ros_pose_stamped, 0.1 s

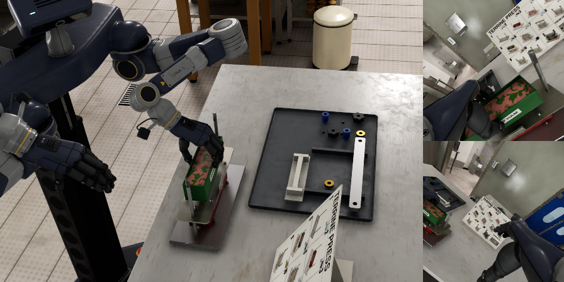R 371 -326 391, 18 8 -98, 91 38 20, 96, tips 15 -12 123, 21 106 124, 4 106 125, -13 107 122, -28 104 102. L 412 32 163, 15 4 -99, -96 -23 -15, 52, tips 15 -13 124, 20 -80 125, 3 -80 125, -13 -80 122, -27 -86 110. Base. Camera 1066 -862 1151, -44 63 -64, 86 50 -10
right_pose: {position: {x: 0.3715, y: -0.3263, z: 0.3907}, orientation: {x: 0.552, y: 0.828, z: 0.083, w: 0.053}}
right_gripper: {position: 0.0960}
right_thumb: {thumb_x: 0.0149, thumb_y: -0.0120, thumb_z: 0.1231}
right_index: {index_x: 0.0211, index_y: 0.1057, index_z: 0.1242}
right_middle: {middle_x: 0.0040, middle_y: 0.1063, middle_z: 0.1253}
right_ring: {ring_x: -0.0125, ring_y: 0.1067, ring_z: 0.1216}
right_little: {little_x: -0.0281, little_y: 0.1044, little_z: 0.1022}
left_pose: {position: {x: 0.4124, y: 0.0323, z: 0.1627}, orientation: {x: -0.783, y: 0.617, z: -0.047, w: 0.060}}
left_gripper: {position: 0.0523}
left_thumb: {thumb_x: 0.0150, thumb_y: -0.0130, thumb_z: 0.1244}
left_index: {index_x: 0.0205, index_y: -0.0804, index_z: 0.1252}
left_middle: {middle_x: 0.0034, middle_y: -0.0802, middle_z: 0.1252}
left_ring: {ring_x: -0.0130, ring_y: -0.0803, ring_z: 0.1217}
left_little: {little_x: -0.0269, little_y: -0.0859, little_z: 0.1101}
base: {forward: 0.0000, left: 0.0000, turn_left: 0.000}

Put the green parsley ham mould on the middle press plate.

right_pose: {position: {x: 0.3714, y: -0.3262, z: 0.3907}, orientation: {x: 0.552, y: 0.828, z: 0.083, w: 0.054}}
left_pose: {position: {x: 0.4127, y: 0.0323, z: 0.1603}, orientation: {x: -0.783, y: 0.617, z: -0.048, w: 0.060}}
left_gripper: {position: 0.0373}
left_thumb: {thumb_x: 0.0154, thumb_y: -0.0501, thumb_z: 0.1144}
left_index: {index_x: 0.0201, index_y: -0.0601, index_z: 0.1215}
left_middle: {middle_x: 0.0039, middle_y: -0.0680, middle_z: 0.1224}
left_ring: {ring_x: -0.0127, ring_y: -0.0758, ring_z: 0.1209}
left_little: {little_x: -0.0274, little_y: -0.0883, little_z: 0.1092}
base: {forward: 0.0001, left: -0.0001, turn_left: 0.000}
